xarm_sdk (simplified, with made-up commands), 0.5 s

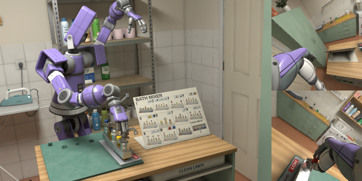R 634 -340 158, 0 0 -100, 80 -61 0, 19, tips 14 30 125, 24 63 125, 6 64 126, -10 43 56. L 349 279 616, 0 0 -100, -100 0 0, 96, tips 15 12 123, 21 -106 124, 4 -106 125, -13 -107 122. Base. Camera 1436 -1413 704, -54 81 -24, 84 54 -7
right.set_servo_cartesian([634.0, -339.5, 158.2, -179.9, 0.3, 52.7])
right.set_gripper_position(164)
right.move_thumb(14.4, 29.8, 124.6)
right.move_index(23.8, 62.9, 125.2)
right.move_middle(6.3, 63.6, 125.6)
right.move_ring(-10.0, 43.0, 55.6)
left.set_servo_cartesian([348.6, 279.1, 616.0, 180.0, 0.0, -90.0])
left.set_gripper_position(850)
left.move_thumb(15.0, 12.0, 123.1)
left.move_index(21.1, -105.7, 124.2)
left.move_middle(4.0, -106.2, 125.3)
left.move_ring(-12.6, -106.9, 121.5)
base.move(0.0, 0.0, 0.0)

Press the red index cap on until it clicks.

right.set_servo_cartesian([633.8, -339.7, 184.4, -179.9, 0.3, 52.8])
right.set_gripper_position(269)
right.move_thumb(14.4, 23.8, 124.5)
right.move_index(23.8, 68.1, 125.4)
right.move_middle(6.3, 68.8, 125.7)
right.move_ring(-10.0, 40.1, 64.5)
left.set_servo_cartesian([348.4, 279.2, 616.1, 180.0, 0.0, -90.0])
base.move(0.1, 0.2, 0.0)
